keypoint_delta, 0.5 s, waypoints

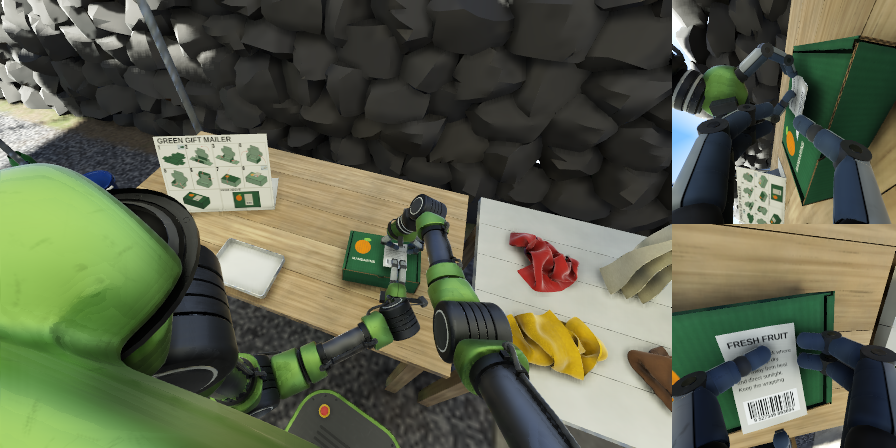R 227 795 509, 23 97 4, 95 -21 -24, 25, tips 0 -22 130, 12 21 131, -12 20 131. L 184 752 413, 20 24 95, -4 97 -24, 21, tips 0 19 144, 12 -20 146, -12 -20 147. Base. Head 32 52. Camera 1681, 0 79 61, 100 0 0

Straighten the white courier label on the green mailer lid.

R498511497489504505520495496t500483507i500500500m500501500 L470470447501506498501498501t500502502i500501500m500501500 B500501500 E499500
